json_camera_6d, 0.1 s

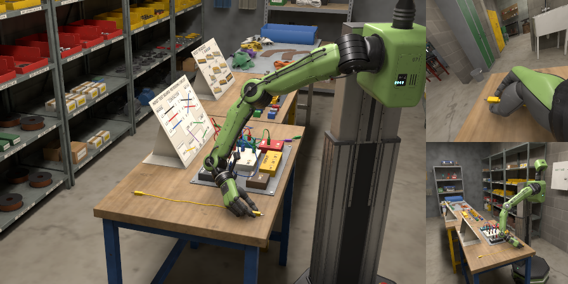R 135 233 1645, 75 65 4, -28 38 -88, 10, tips 16 29 124, 16 65 126, 6 44 74, -10 40 66. Base. Camera 1676, 1 -92 -40
{"arm": {"position": [0.135, 0.233, 1.645], "rotation": [0.595, -0.656, -0.465, -0.277, 0.376, -0.884], "gripper": 0.010, "thumb": [0.016, 0.029, 0.124], "index": [0.016, 0.065, 0.126], "middle": [0.006, 0.044, 0.074], "ring": [-0.010, 0.040, 0.066]}, "base": [0.000, 0.000, 0.000]}

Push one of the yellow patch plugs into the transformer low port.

{"arm": {"position": [0.135, 0.234, 1.646], "rotation": [0.595, -0.654, -0.467, -0.279, 0.377, -0.883], "gripper": 0.005, "thumb": [0.015, 0.032, 0.124], "index": [0.016, 0.060, 0.125], "middle": [0.006, 0.044, 0.074], "ring": [-0.010, 0.040, 0.066]}, "base": [0.000, 0.000, 0.000]}
